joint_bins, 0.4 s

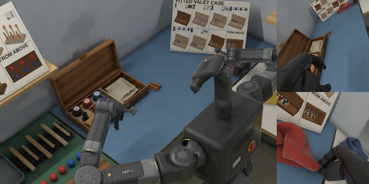R joints 78 98 -93 111 48 -83 112, 307 -613 16, -1 -2 -100, 0 -100 2, 0, tips 16 40 125, 24 53 126, 6 44 124, -10 41 59, -21 40 53. L joints 99 60 -80 120 94 -64 5, 430 156 183, 0 1 -100, -57 82 1, 40, tips 15 -19 124, 24 -74 125, 6 -74 125, -10 -40 66, -21 -39 60. Torso joints 230. Base. Camera -484 926 1496, 51 -51 -69, -73 -68 -5

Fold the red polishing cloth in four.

134 134 142 135 135 116 113 0 128 128 128 127 128 128 128 128 128 128 129 127 127 129 126 128 128 128 128 128 128 128 109 128 128 128 128 128 128 128 128 128 128 128 128 128 128 128 128 128 128 128
